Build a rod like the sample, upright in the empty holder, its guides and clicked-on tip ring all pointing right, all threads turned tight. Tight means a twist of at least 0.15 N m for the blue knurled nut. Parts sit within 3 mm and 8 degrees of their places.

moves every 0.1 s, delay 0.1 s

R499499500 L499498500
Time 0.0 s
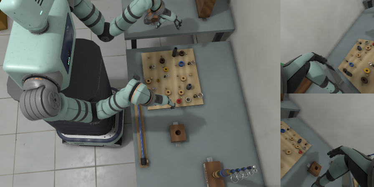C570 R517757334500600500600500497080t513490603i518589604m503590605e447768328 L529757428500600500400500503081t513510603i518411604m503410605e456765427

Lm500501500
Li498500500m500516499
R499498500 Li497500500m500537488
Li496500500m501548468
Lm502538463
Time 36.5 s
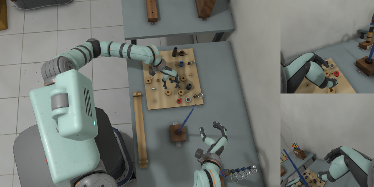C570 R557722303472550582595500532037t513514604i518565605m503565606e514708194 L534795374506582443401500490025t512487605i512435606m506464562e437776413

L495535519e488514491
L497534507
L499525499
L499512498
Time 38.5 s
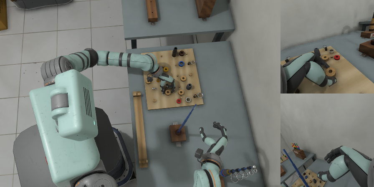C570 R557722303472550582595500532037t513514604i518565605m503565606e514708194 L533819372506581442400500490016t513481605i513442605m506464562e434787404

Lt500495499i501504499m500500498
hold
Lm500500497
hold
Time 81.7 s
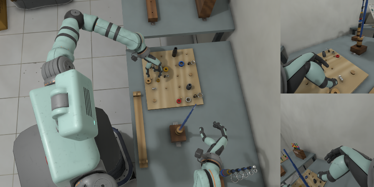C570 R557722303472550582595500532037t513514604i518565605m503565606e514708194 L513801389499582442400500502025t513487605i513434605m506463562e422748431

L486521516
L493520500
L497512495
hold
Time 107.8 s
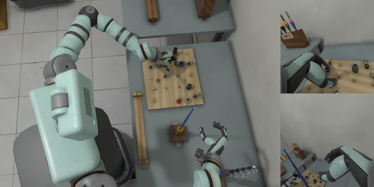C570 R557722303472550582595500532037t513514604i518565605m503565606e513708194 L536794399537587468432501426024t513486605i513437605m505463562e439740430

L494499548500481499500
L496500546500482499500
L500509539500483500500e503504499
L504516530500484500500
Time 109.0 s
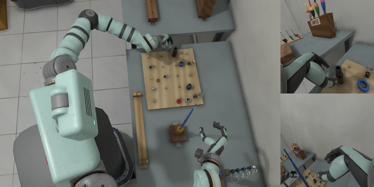C570 R557722303472550582595500532037t513514604i518565605m503565606e513708194 L537804429548586486472500404024t513486605i513436605m505463562e439745429

L506510497
L508514496
L508515496t500497500i500502500
L507513496
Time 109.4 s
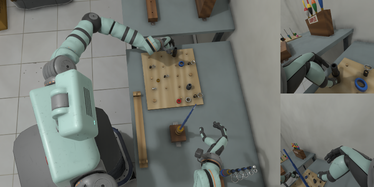C570 R557722303472550582595500532037t513514604i518565605m503565606e513708194 L540810428548587486472500404023t513485605i513436605m505463562e442750427

L506510497t500493499i501506499m500500498
L503505498t499500500i500501500m500501500
Lt500496500i500504500m500500499
L499499500t499501500i499500500m500500501
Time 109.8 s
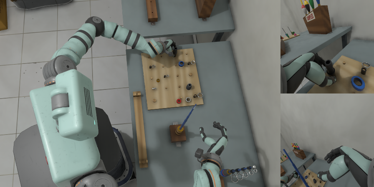C570 R557722303472550582595500532037t513514604i518565605m503565606e513708194 L542813428548587486472500404016t513481604i513440605m505464562e444752425

Lt500497500i500502500
Li500501500
Lt500496500i500503500
Lt500496500i500503500
Lt500496500i500504500
hold
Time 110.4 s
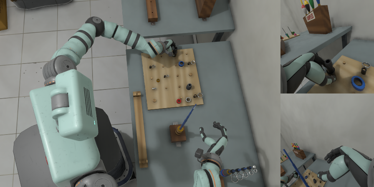C570 R557722303472550582595500532037t513514604i518565605m503565606e513708194 L542813428548587486472500404012t513478605i513442605m505463562e444753425

Li500501500
Lt500495499i500504499m500500498
Lm500500497
Lt500493498i500506498
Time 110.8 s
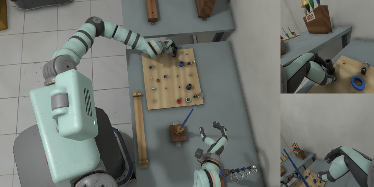C570 R557722303472550582595500532037t513514604i518565605m503565606e513708194 L542813428548587486472500404011t513477605i513443605m505463561e444753425

Li501506499m500500497
Lm500500497
Li501506499
Lm500500497
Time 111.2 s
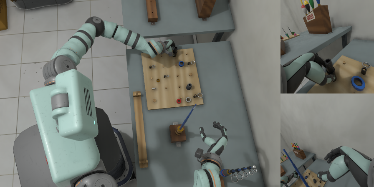C570 R557722303472550582595500532037t513514604i518565605m503565606e513708194 L542813428548587486472500404010t513476604i513443605m505463558e444753425

L499495500
L499490499m500500498
L499483498e502489503
L499476494500501500500
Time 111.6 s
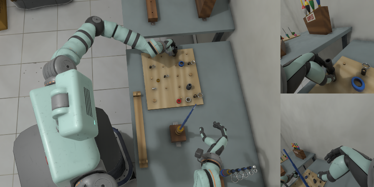C570 R557722303472550582595500532037t513514604i518565605m503565606e513708194 L542811427548587486472500404010t513476604i513443605m505463555e444750426

L499468484500502500500
L498463473500504500500
L498460466500508500500
L499458464500511500500
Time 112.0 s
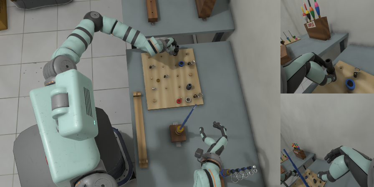C570 R557722303472550582595500532037t513514604i518565605m503565606e513708194 L542797419548586484467501406010t513476604i513443605m505463555e444744428

L499458464499513500500e504479503
L498458464499514501500
L498457464500514501500
L499457464500514500500
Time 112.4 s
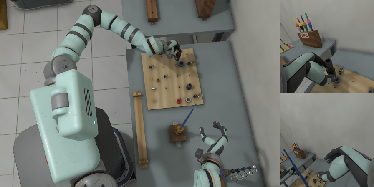C570 R557722303472550582595500532037t513514604i518565605m503565606e513708194 L542779403543587475450500414010t513476604i513443605m505463555e446735429

L499457464499514500500
L499457464499514500500
L499457464500514500500
L499457465500514500500
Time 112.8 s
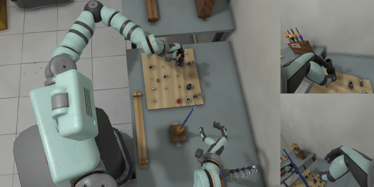C570 R557722303472550582595500532037t513514604i518565605m503565606e513708194 L542761387537587467433500426010t513476604i513443605m505463555e450727428

L499457466499514500500
L499457466499514500500
L499457466500514500500
L499456466500514500500
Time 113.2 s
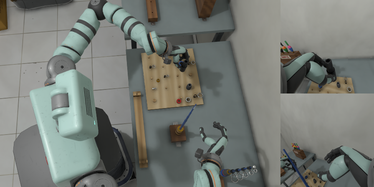C570 R557722303472550582595500532037t513514604i518565605m503565606e513708194 L542743371529587460419500442010t513476604i513443605m505463555e457719424

L499456466500514500500
L499456466499514499500
L499456467499514499500
L499456467500514500500
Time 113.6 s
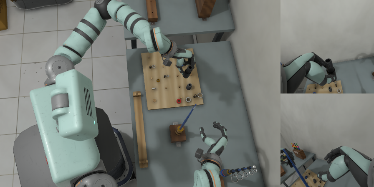C570 R557722303472550582595500532037t513514604i518565605m503565606e513708194 L542724356520587454408500460010t513476604i513443605m505463555e465710418

L498455467500514500500
L498456467499514500500
L499456467499514500500
L499457467500513499500
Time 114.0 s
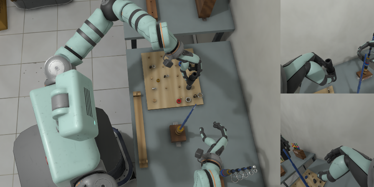C570 R557722303472550582595500532037t513514604i518565605m503565606e513708194 L542705341509587451402499481010t513476604i513443605m505463555e473700407

L499464462500511499500
L500473459499510499500
L501486464499506499500
L500498474
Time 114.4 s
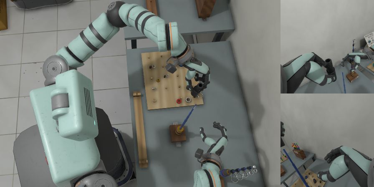C570 R557722303472550582595500532037t513514604i518565605m503565606e513708194 L543691324501587450400500498010t513476604i513443605m505463555e480693394

L499501487
L498499498499500500500
L498498502
hold
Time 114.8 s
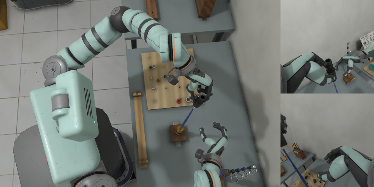C570 R557722303472550582595500532037t513514604i518565605m503565606e514708194 L543692319501587450400500498010t513476604i513443605m505463555e481692392

L499501500
L499509501
L499519502
L498531502
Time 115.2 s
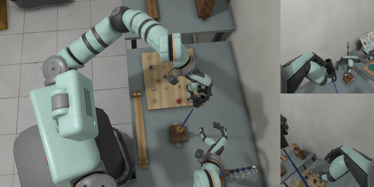C570 R557722303472550582595500532037t513514604i518565605m503565606e513708194 L543695319501587450400500498010t513476604i513443605m505463555e481695394

L498542502
L499547501
L499548500
L498548500
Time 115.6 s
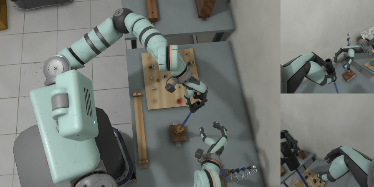C570 R557722303472550582595500532037t513514604i518565605m503565606e513708194 L543714319501586450400500498010t513476604i513443605m505463555e482707399

L498548501e502535507
L498548501
L498548501
L498549501
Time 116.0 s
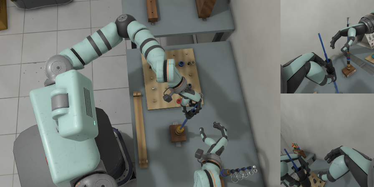C570 R557722303472550582595500532037t513514604i518565605m503565606e513708194 L543736319501586450400500498010t513476604i513443605m505463555e482722403

L499548500
L499548500
L499548501
L498548501
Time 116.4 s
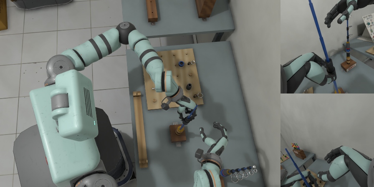C570 R557722303472550582595500532037t513514604i518565605m503565606e513708194 L543758319501586450400500498010t513476604i513443605m505463555e480737403

L498547501
L499542500
L499536500
L498524501
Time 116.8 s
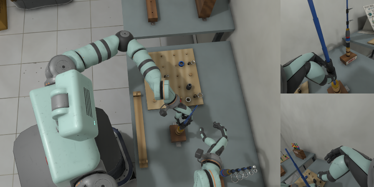C570 R557722303472550582595500532037t513514604i518565605m503565606e513708194 L543779319501586450400500498010t513476604i513443605m505463555e477750402

L498513501t501496499m500499499
L499505501t500499500i500502500m500499500
L499500500t500501500i500499500m500501500
Lt500501500i500498500m500501501
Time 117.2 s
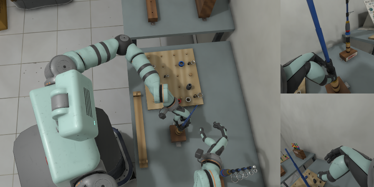C570 R557722303472550582595500532037t513514604i518565605m503565606e513708194 L543785319501586450400500498011t513477604i513443605m505463554e476753402

Lt500502500i500498500
Lt500502500i500497500
Lt500506500i500495500m500500501
Li500496500m500500504
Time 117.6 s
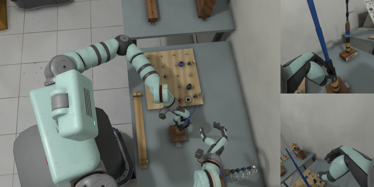C570 R557722303472550582595500532037t513514604i518565605m503565606e513708194 L543784319501586450400500498014t513479604i513440605m505464555e477752402

Lt500505500m500500505
Lm500500505
Lm500500504
hold
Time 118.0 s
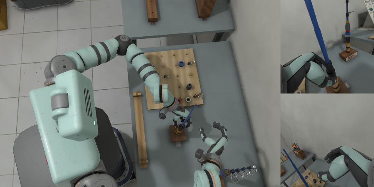C570 R557722303472550582595500532037t513514604i518565605m503565606e513708194 L543784319501586450400500498021t512484604i513437605m505464561e477752402

hold
L499497511t500502500i500498500
L499495524
L500499535500498500500
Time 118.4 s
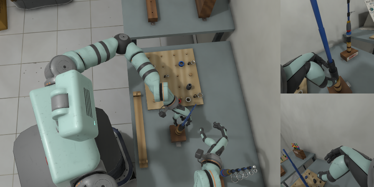C570 R557722303472550582595500532037t513514604i518565605m503565606e513708194 L543784324501586450400500498022t512485604i513436605m505464562e474751405

L502504542500495500500
L504509542499489499500
L505513539498485499500
L505515536498483499500
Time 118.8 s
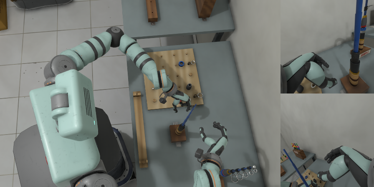C570 R557722303472550582595500532037t513514604i518565605m503565606e513708194 L545788342509586449401500483023t512486604i513435605m505464562e465753413

L504515535498482499500
L504515536498482499500
L505515536499483499500
L505516533499483499500
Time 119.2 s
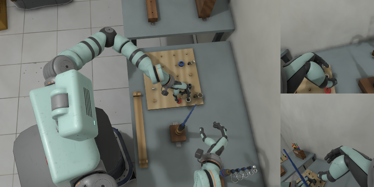C570 R557722303472550582595500532037t513514604i518565605m503565606e513708194 L548795358523584451409501458023t512486604i513435605m505464562e457759416

L505517529498482499500
L506520521498482499500
L508523512499484499500
L508522502499488499500
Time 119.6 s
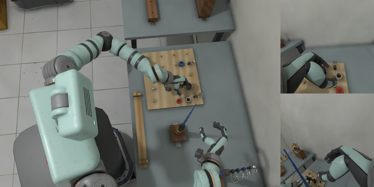C570 R557722303472550582595500532037t513514604i518565605m503565606e513708194 L551804367536582456423500436023t512486604i513435605m505464562e454768412

L506519497500493499500e506513486
L503510497
hold
L499499500500500500500
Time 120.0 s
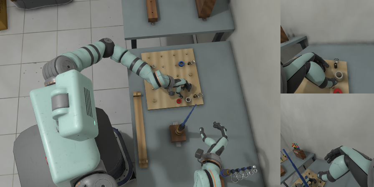C570 R557722303472550582595500532037t513514604i518565605m503565606e513708194 L554810367540582458427500431023t512486604i513435605m505464562e455771409

hold
L499499500
L501504497
L504510494
L506513492
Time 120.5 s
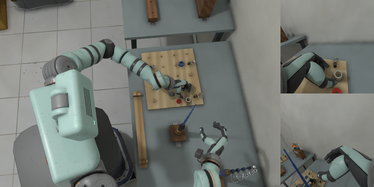C570 R557722303472550582595500532037t513514604i518565605m503565606e513708194 L555813365539582458427500432023t512486604i513435605m505464562e456772407

L506513492t500497500i500503500
L505512493t500496500
L504510494t501494499i501506499m500500498
L502505497t500499500i500501500m500499500
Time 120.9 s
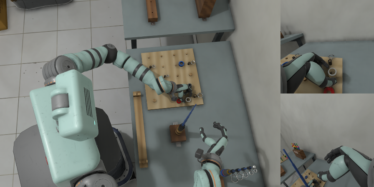C570 R557722303472550582595500532037t513514604i518565605m503565606e513708194 L558819362539582458427500432019t513482604i513438605m505464562e459775402

Lt500496499i500505499m500500499
L499499500t500501501i500499501m500500501
Lt500499500i500502500
Lt500497501i500503501
Lt500496500i500505500
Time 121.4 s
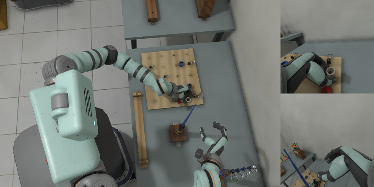C570 R557722303472550582595500532037t513514604i518565605m503565606e513708194 L558819362539582458427500432016t513480604i513440605m505464562e459775402

hold
Li500504499
Lt500494499i500506499m500500498
Lm500500497
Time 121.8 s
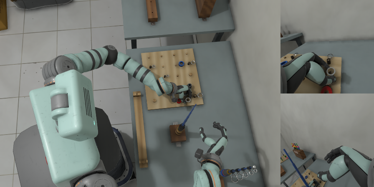C570 R557722303472550582595500532037t513514604i518565605m503565606e514708194 L558819362539582458427500432013t513480605i513444605m505464562e459775402

Lt500493499
Li501505499m500500497
Li501506499
Lt500492499m500500498
Lm500500498
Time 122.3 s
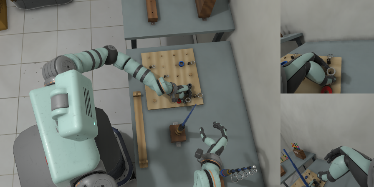C570 R557722303472550582595500532037t513514604i518565605m503565606e514708194 L558819362539582458427500432012t513479605i513445606m506464558e459775402

L499496500
L499492500t500494499i501504499m500499499
L499484500t500496499i500504499m500499500
L499475500i500503499m500500502e504490507
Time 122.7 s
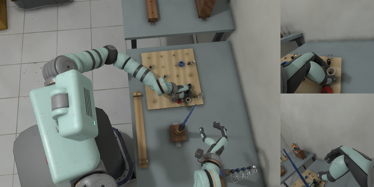C570 R558723303472550582595500532037t513514604i518565605m503565606e514708194 L558817362539582458427500432012t513479605i513444606m506463556e459775403

L499464500500501500500t500497499e506484510
L498455499500503500500i500503499m500500503e507481512
L498449498500505500500t500496499i501504499e508476513
L498447498500507500500t500494499i501506499m500500501e508473514
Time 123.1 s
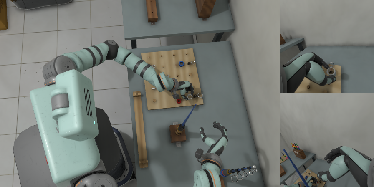C570 R557722303472550582595500532037t513514604i518565605m503565606e513708194 L557801361538582457425500434013t513479605i512444606m506463558e462766408

L498446498499509500500m500500499e508470514
L498446498499510500500
L497445496500510500500
L496445494500510500500m500500499
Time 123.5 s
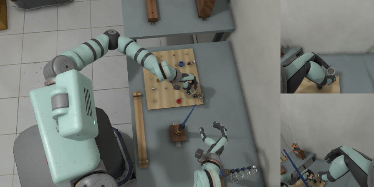C570 R557722303472550582595500532037t513514604i518565605m503565606e513708194 L557778360532582452417500444012t513478605i513444606m506463558e465753414

L495446492500510500500
L494447490500510500500
L493447489500510500500
L493448487500510500500
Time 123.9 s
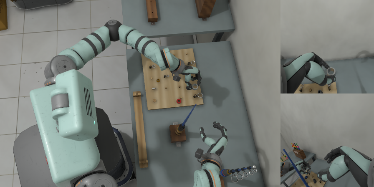C570 R557722303472550582595500532037t513514604i518565605m503565606e513708194 L555754356525582448410500457012t512478605i513444606m506463557e468740415

L492449485500509500500
L491449483499509500500
L490450480499510500500t501495499i501505499
L489452479500510500500i500504499
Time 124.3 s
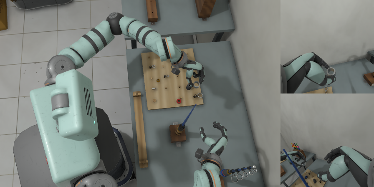C570 R557722303472550582595500532037t513514604i518565605m503565606e513708194 L551732349517582445404500471012t512478605i513444606m506463557e473726413

L488452478500510500500
L487453476500510500500i500505499
L487453475500509500500
L487455474499509500500
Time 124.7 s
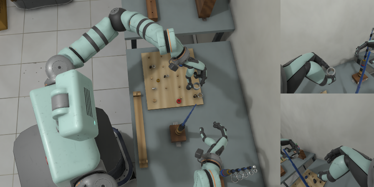C570 R557722303472550582595500532037t513514604i518565605m503565606e513708194 L546712338508582444401500486012t513478605i512444606m506463557e477712407

L489462469499509500500
L492471465500508500500
L496485467t500496499i501504499m500500501
L498497475499502499500t500497499
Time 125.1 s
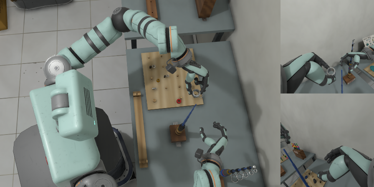C570 R557722303472550582595500532037t513514604i518565605m503565606e513708194 L543697324501582443400500498012t513478605i512444606m506463557e482703397

L499500488499501499500i501503499
L499500498t500495499i500505499
L498499501t500494499
hold
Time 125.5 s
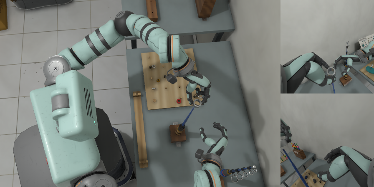C570 R557722303472550582595500532037t513514604i518565605m503565606e514708194 L543698319501582443400500499012t513479604i513444606m506463558e484703395

L498500500m500500499
L499509501
L499521502e503519504
L498534502
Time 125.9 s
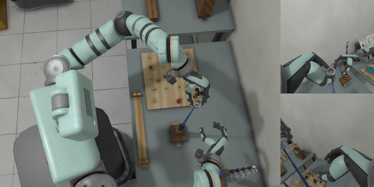C570 R557722303472550582595500532037t513514604i518565605m503565606e513708194 L543701319501582443400500499012t513478604i512444606m506463557e484707397

L498544502
L498548501
L498549500
L499548500
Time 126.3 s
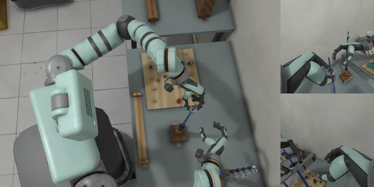C570 R557722303472550582595500532037t513514604i518565605m503565606e513708194 L543721319501582442400500499012t513478604i512444606m506463557e483721401

L499549501
L498549501e495539503
L498549501e494540501
L499549500
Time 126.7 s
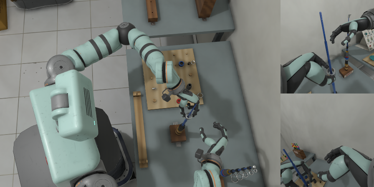C570 R557722303472550582595500532037t513514604i518565605m503565606e513708194 L543744319501582442400500499012t513478604i512444606m506463557e481738403

L499548500
L498543501
L498536501
L498525500
